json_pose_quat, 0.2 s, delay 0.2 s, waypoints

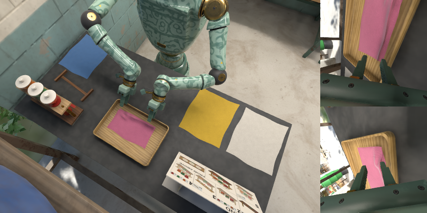R 568 -12 84, 65 0 -76, -76 0 -65, 33. L 571 169 85, 65 0 -76, -76 0 -65, 33. Base. Camera 829 392 1035, -33 -21 -92, -49 87 -2
{"right": {"position": [0.568, -0.012, 0.084], "rotation": [0.245, -0.662, 0.665, -0.243], "gripper": 0.033}, "left": {"position": [0.571, 0.169, 0.085], "rotation": [0.246, -0.663, 0.664, -0.243], "gripper": 0.033}, "base": [0.000, 0.000, 0.000]}

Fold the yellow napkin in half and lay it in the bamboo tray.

{"right": {"position": [0.562, -0.012, 0.093], "rotation": [0.245, -0.661, 0.666, -0.244], "gripper": 0.036}, "left": {"position": [0.564, 0.169, 0.094], "rotation": [0.248, -0.661, 0.665, -0.245], "gripper": 0.036}}
